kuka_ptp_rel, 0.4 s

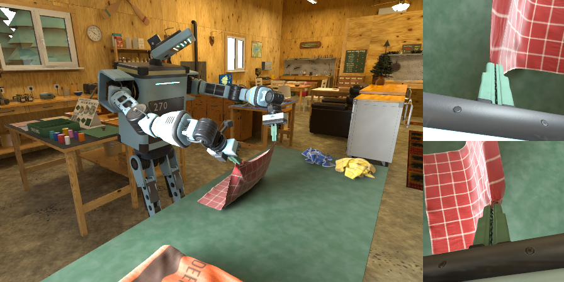R joints 79 21 -54 35 100 -76 -93, 655 -179 1021, 16 71 -69, 97 1 23, 2. L joints 87 22 -74 50 88 -72 -68, 655 169 1025, 22 -34 -91, -97 0 -24, 1. Torso joints 517. Base. Camera 1130 -949 1374, -59 76 -29, 79 61 -2

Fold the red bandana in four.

R: PTP_REL {A1 -3.42, A2 -0.32, A3 1.90, A4 -0.28, A5 -0.27, A6 4.96, A7 -8.79}
R: GRIP(0.3)
L: PTP_REL {A1 -3.47, A2 5.58, A3 -1.41, A4 12.75, A5 -6.62, A6 8.42, A7 8.44}
L: GRIP(0.0)
